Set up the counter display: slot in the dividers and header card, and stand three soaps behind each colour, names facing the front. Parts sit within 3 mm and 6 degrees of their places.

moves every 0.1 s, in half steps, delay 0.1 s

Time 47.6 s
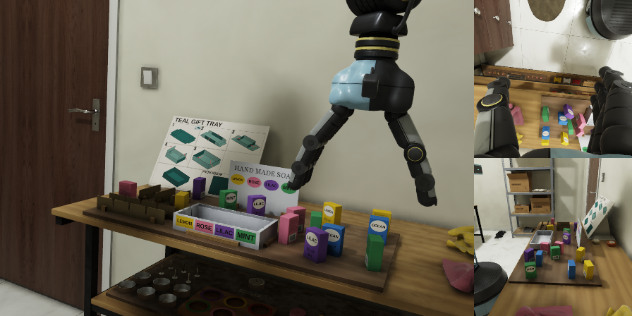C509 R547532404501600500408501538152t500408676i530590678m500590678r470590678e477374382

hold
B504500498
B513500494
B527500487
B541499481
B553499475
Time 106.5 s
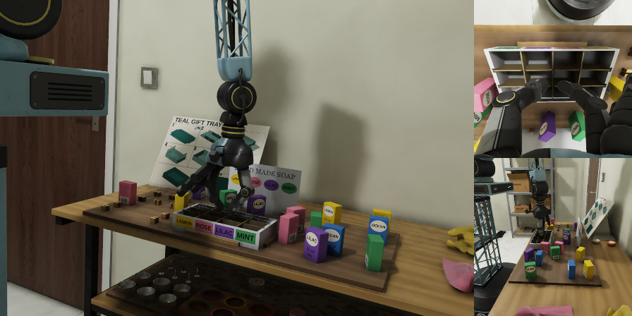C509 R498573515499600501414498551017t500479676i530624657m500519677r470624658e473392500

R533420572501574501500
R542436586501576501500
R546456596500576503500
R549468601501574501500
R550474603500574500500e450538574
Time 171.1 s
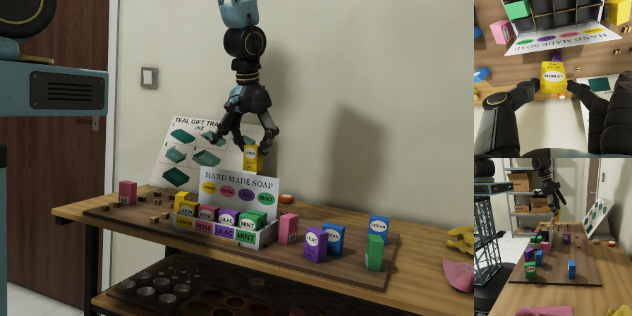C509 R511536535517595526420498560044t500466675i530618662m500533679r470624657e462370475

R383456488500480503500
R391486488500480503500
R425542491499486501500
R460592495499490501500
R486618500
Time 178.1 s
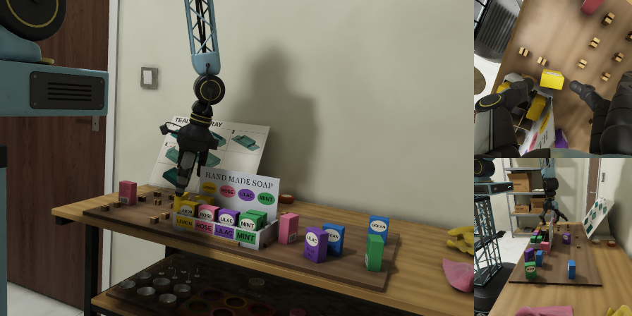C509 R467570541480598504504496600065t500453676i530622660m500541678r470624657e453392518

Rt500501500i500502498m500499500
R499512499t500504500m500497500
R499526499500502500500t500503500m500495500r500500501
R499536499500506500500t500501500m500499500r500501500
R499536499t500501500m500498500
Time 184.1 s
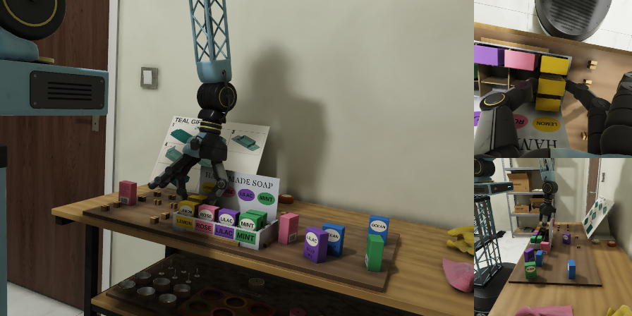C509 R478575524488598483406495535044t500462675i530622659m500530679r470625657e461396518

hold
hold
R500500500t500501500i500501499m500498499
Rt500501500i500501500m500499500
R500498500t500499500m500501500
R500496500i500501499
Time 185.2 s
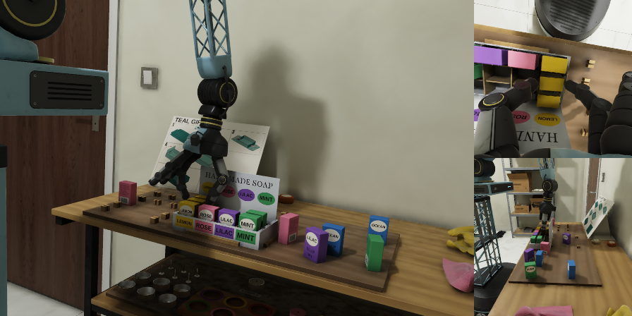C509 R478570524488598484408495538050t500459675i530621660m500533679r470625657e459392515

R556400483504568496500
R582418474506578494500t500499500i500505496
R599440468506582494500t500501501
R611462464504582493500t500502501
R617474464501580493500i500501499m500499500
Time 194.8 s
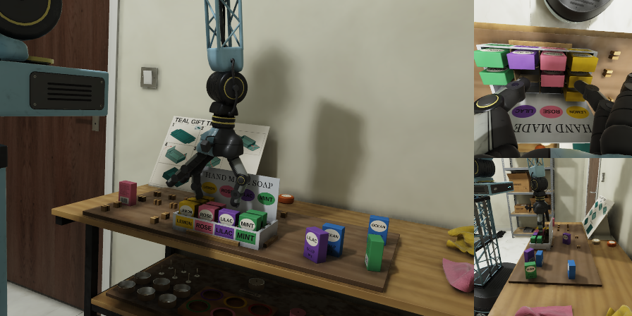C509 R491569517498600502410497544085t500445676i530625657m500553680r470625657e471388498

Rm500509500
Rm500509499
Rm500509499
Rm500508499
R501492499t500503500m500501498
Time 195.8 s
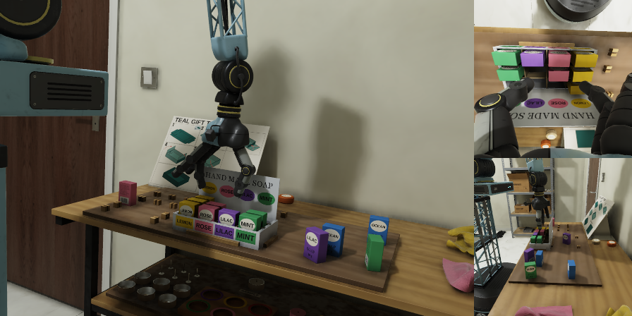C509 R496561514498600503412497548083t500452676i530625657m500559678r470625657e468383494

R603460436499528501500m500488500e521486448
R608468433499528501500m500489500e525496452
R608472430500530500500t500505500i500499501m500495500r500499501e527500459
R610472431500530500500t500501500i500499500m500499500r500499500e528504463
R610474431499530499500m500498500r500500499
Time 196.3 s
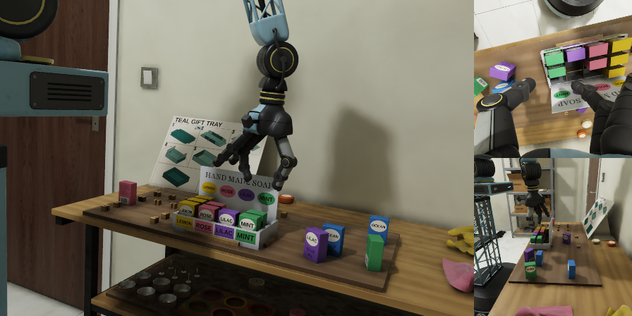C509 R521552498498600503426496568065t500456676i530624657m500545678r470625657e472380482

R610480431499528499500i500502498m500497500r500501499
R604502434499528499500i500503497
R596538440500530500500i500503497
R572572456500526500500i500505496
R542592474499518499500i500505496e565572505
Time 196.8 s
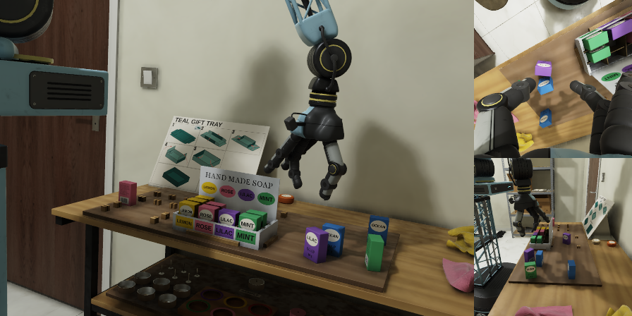C509 R549555481498600504448496585063t500456676i530620661m500542678r470625656e487389473

R515584490500510497500e548560511
R501564499e534544508
R500538500i500501499e518524501
Re507510501
hold
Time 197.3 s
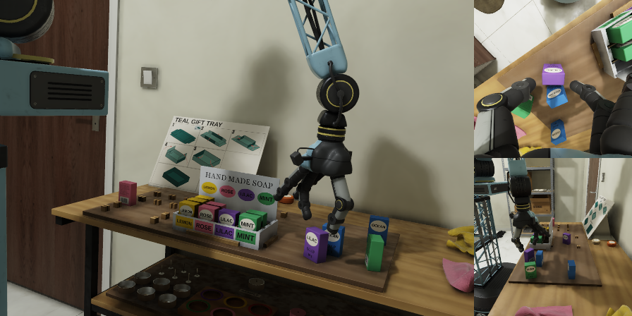C509 R551569479499600504452496587063t500456676i530625657m500542678r470625657e495399475

hold
hold
R499514501t500502500m500498500
R497528500m500497500r500499501
R497538500t500507499i500497503m500490498r500496504
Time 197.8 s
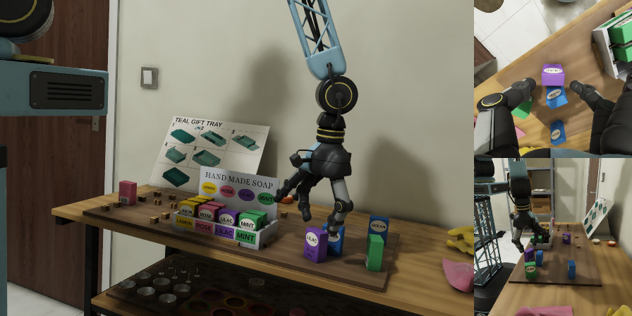C509 R551571479499600504451496587062t500456676i530625657m500541678r470625657e496400475

R500534500t500501500i500499500m500499500r500500501
R499522501t500501500i500500499m500501500
Rt500499500i500502498
R500500500500500500500r500502498
hold
hold
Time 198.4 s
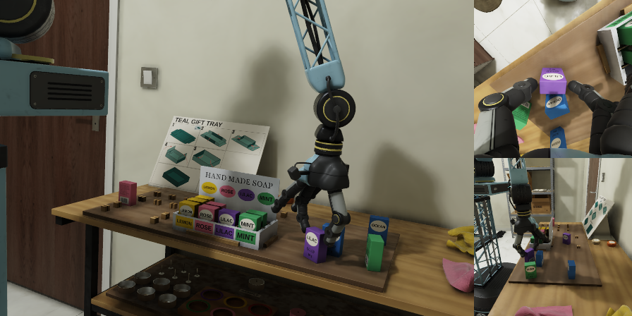C509 R550576479499600504451496587057t500459676i530625656m500539678r470623659e499405475

Rt500506500m500496501
hold
Rm500495501
Rt500503500m500494500
Rm500494500
Rm500494500
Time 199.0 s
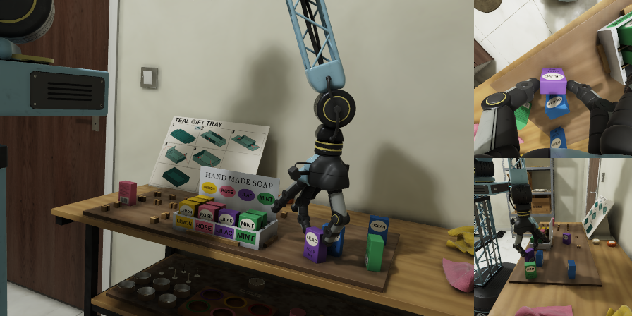C509 R550576479499600504451496587047t500464676i530625656m500534679r470623659e499405475

Rt500502500m500494499
Rt500504500m500494499
Rt500505499
Rt500506499
Rt500507499
Rt500507498
hold
R500492500
R500476500
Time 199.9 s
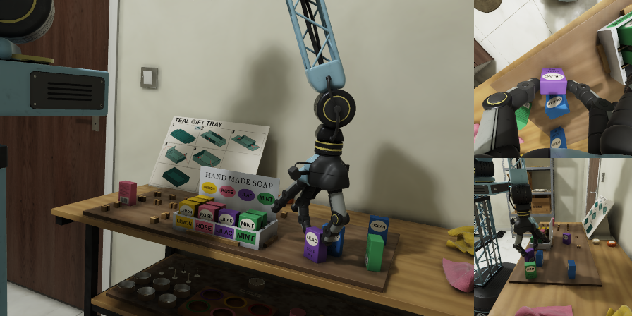C509 R550576479499600504451496587044t500466676i530625656m500533679r470623659e499405475

R500450500
R500422500
R496400504500498500500
R483388511499494501500
R458408529499484501500
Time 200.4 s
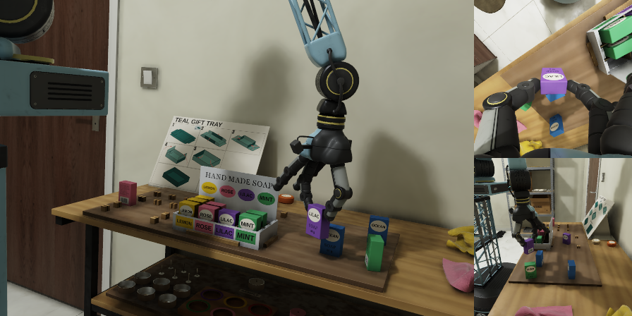C509 R550560480499600504451496587044t500466676i530625656m500533680r470623659e492394474

R424452551500470500500e439450519
R399492569499460501500
R389506576499456501500
R389506576500456500500
R389506573500456500500
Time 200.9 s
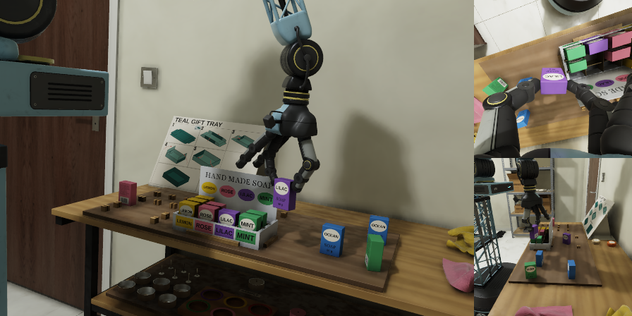C509 R529551494498600503428497569044t500466676i530625656m500533680r470623659e477382478

R394506570500460500500
R406504564499464501500e461488537
R424506549500476503500e471494533
R454510530501488501500
R476512516501496501500
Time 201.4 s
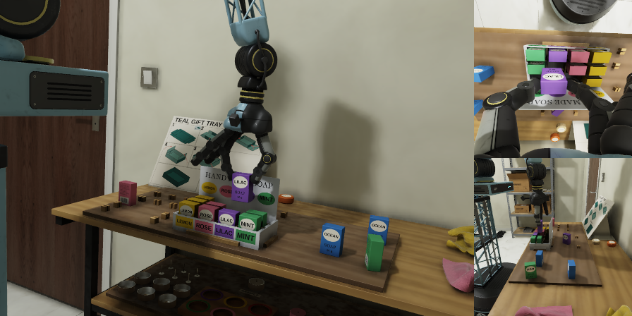C509 R506553509498600502411497545044t500467675i530625656m500533680r470623659e467378487

hold
hold
hold
R501506499500502503500
R501514499501504504500
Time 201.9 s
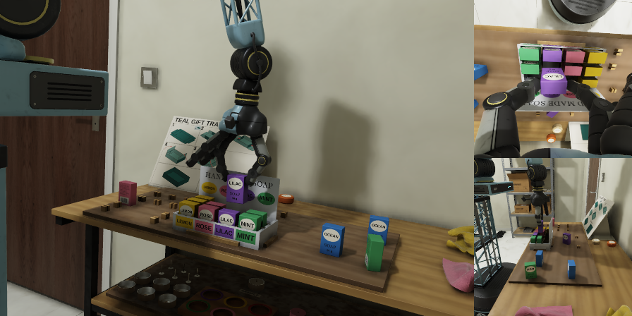C509 R504554511497600502410497544044t500466675i530625656m500533680r470623659e467379488

R501526499
R501530499
R500534500
R500536500
R500536500
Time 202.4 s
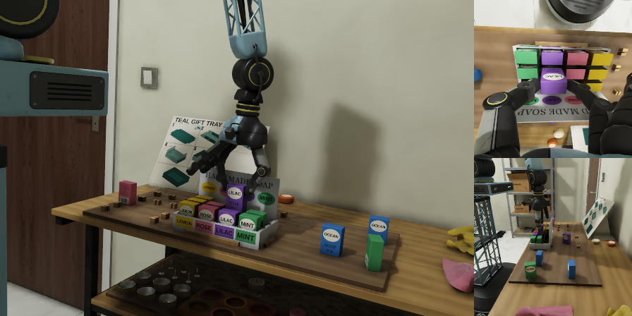C509 R504561511495600503411495546044t500467675i530625656m500533680r470623659e473383489

R499534499
R497528500
R499520499
R500510500
hold
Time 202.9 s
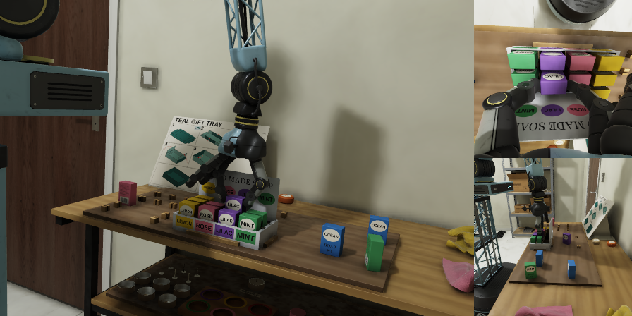C509 R504569511495600503411495546044t500466675i530625656m500533680r470623659e478389491

hold
hold
Rt500487501m500509501r500502498
Rt500485502
Rt500485502m500509501
Rt500487500m500509501
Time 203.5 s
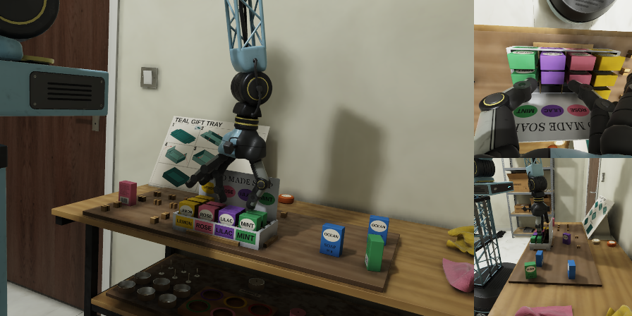C509 R504569511495600503411495546063t500454677i530625656m500541681r470622659e478390491

Rt500491499m500509501
Rm500509500
Rm500509500
Rm500509500
Rm500509500
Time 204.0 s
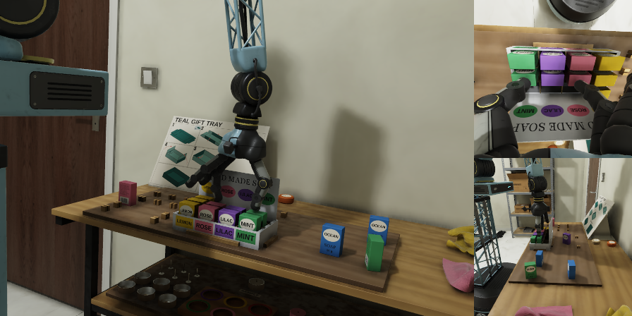C509 R504569511495600503411495546084t500446676i530625656m500553681r470622659e478390491

Rm500509499
Rm500507499
Rm500507499
Rm500507499
R500492500t500503500m500504498
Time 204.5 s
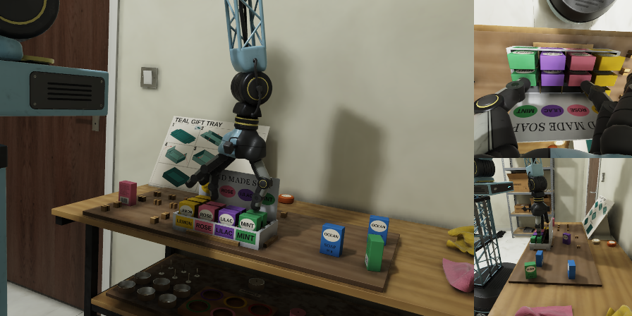C509 R504569511495600503411495546096t500446676i530625656m500565680r470622659e478390491

R500476500t500506500m500498498
R503450500499504501500t500509500m500493499
R506420497496510501500t500504500m500491499e441446492
R523402491493522504500t500503500m500490500e432442495
R547398481489536509500t500503500m500489500e441454498
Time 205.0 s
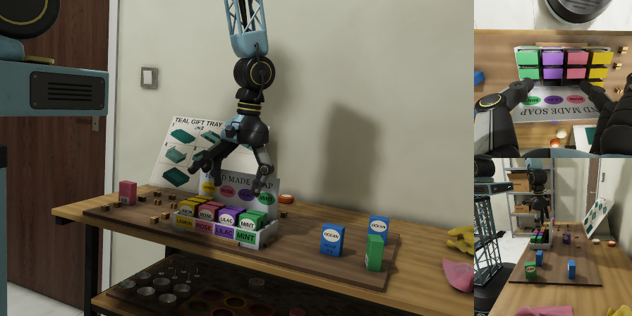C509 R506554510494600501415495552083t500452676i530625656m500558678r470622659e468380488

R580424467485546513500m500489500
R607470454483552514500m500488500
R620512447485552516500t500502500i500499501m500498500
R624536443486552517500t500507499i500496503m500493499r500500499
R624542443486552517500t500501500i500500501m500498500r500503498e596596511
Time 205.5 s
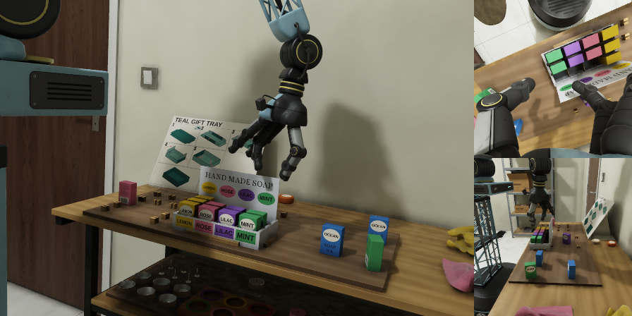C509 R527547500483598494441494581068t500455676i530625657m500547678r470622659e471383489

R620544444489552517500t500501500e598604504
R618544445492552517500t500498500m500498500e599608488
R620544441493552518500e602614468
R618544443496550518500e597618456
R613544445497548517500e592622444
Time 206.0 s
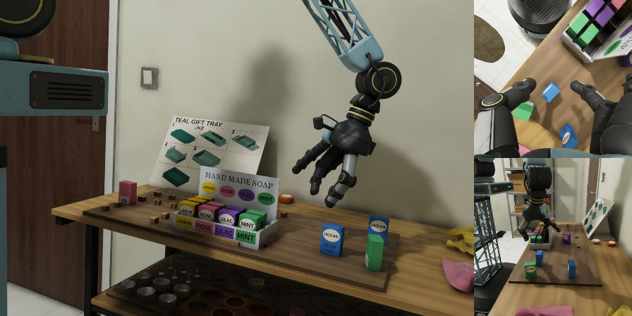C509 R560558484463593499488496599063t500456676i530624657m500543678r470624657e501415485

R606542450499544516500e583622439
R599540451502538513500e572618436
R585538460503528508500
R556534471501516504500
R531526486
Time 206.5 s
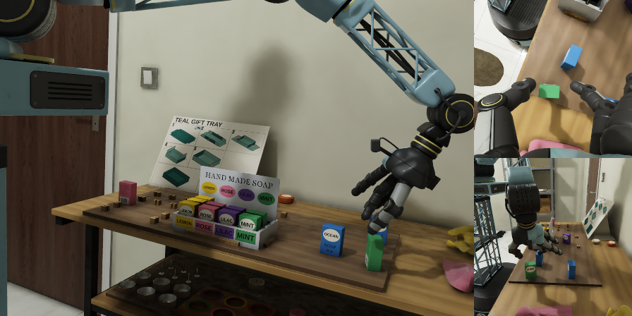C509 R581567474454588511516497599063t500456676i530624657m500542678r470625657e516439473

hold
hold
hold
R500500500
Rt500501500m500499500
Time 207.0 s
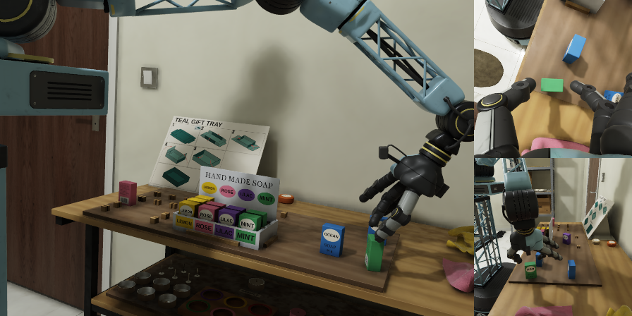C509 R583569473455588511518497598063t500456676i530624657m500542678r470625657e518445470

R500512500
R500526500t500505499i500499502m500493499r500498502
R500536500t500502500i500501500m500498500r500501500
R501536499t500504500i500499501m500495500r500499501
R499524499t500500501i500500499m500501500r500500499
Ri500501499m500501500
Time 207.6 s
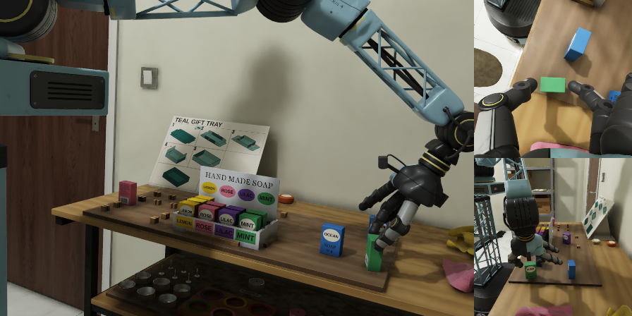C509 R584575473454588511517497598056t500459676i530624658m500538678r470625657e519450470

Rt500499500r500504496
Rr500505496
hold
Rt500506500m500496501
hold
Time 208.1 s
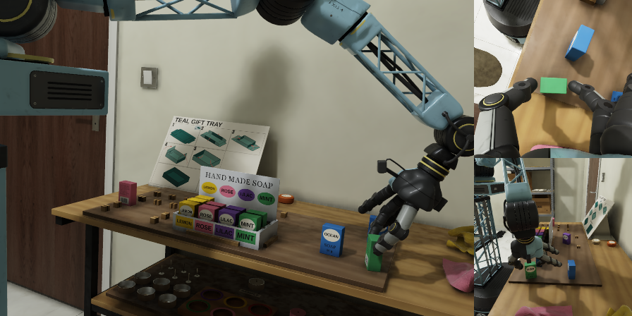C509 R583577473455588511517497598057t500459676i530625656m500539678r470624658e520450470

Rm500496501
Rm500495500
Rm500494500
Rm500494500
Rt500502500m500494500
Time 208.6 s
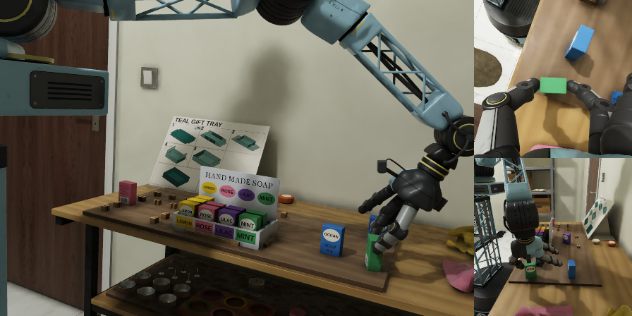C509 R583577473455588511517497598046t500464676i530625657m500534679r470625657e520450470

Rt500503499m500494499
Rt500504499
Rt500505498
Rt500506498
Rt500507498
hold
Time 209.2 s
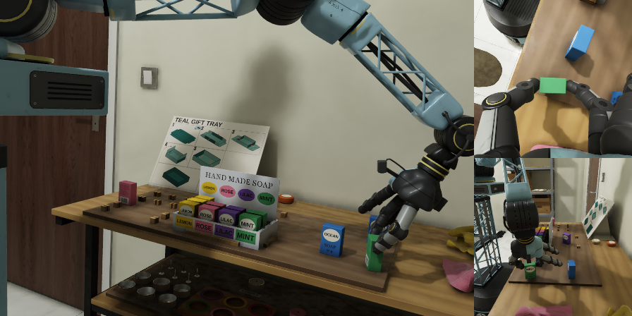C509 R584577473455588511517497598044t500465675i530625657m500532679r470625657e520450470

hold
R500488500
R499470501
R496440504500504500500
R486414509500510500500
R466408520500530500500e468398513
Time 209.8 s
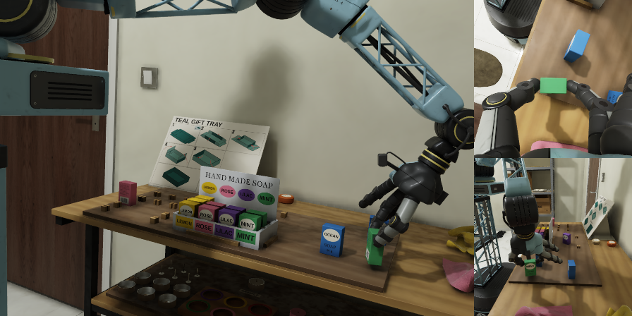C509 R583569473455588512519496598044t500466675i530625657m500533679r470625657e517441470

R439420533500552500500e451386536
R420440544501570501500e439384544
R414448550501574501500
R411454550501576501500
R411454550499576501500
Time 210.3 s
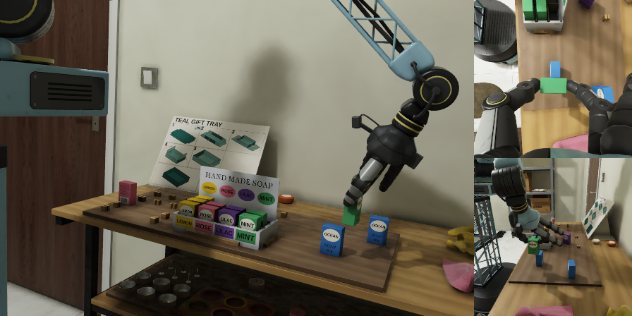C509 R569554482465588531559496581044t500466675i530625657m500533679r470625657e506418477

R407454552499576501500e415388518
R407454554501574501500e410394518
R407456554501574501500
R407456554501574501500
R406456556500574500500
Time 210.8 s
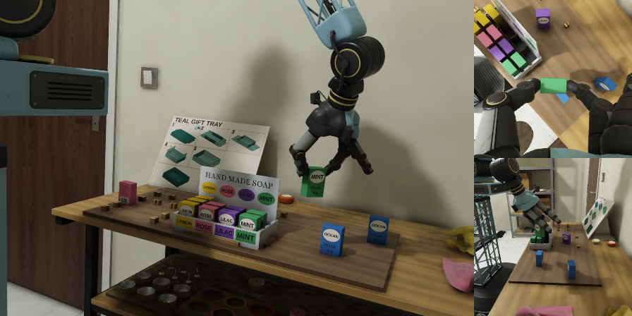C509 R547543496491588546596496527044t500466675i530625657m500533679r470625657e485390480

R406458556500574500500
R418478549500564500500e410442512
R437506539501550501500
R451528533500540503500
R462546524500530503500
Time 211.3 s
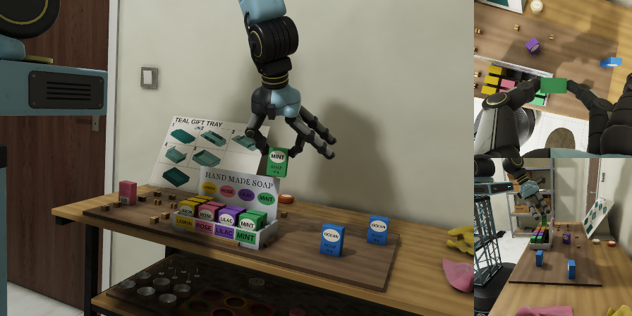C509 R526536508519588544595495469044t500466675i530625657m500533679r470625657e462372482

R475572514500516500500
R493586504499506499500
R503574500
R501542499
hold
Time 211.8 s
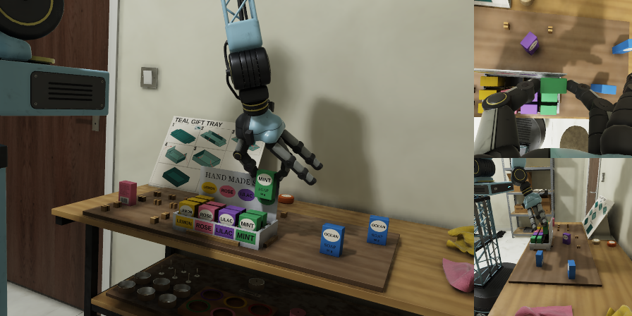C509 R521554512524589540590496456044t500466675i530625657m500533679r470625657e468384497

R500504500
hold
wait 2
R500498500
hold
R500496500
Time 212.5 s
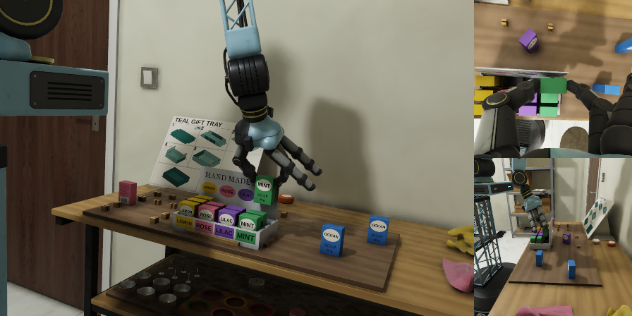C509 R521555512524588540590496456044t500466675i530625657m500533679r470625657e468385497

hold
R500498500
hold
hold
R496506501499504496500
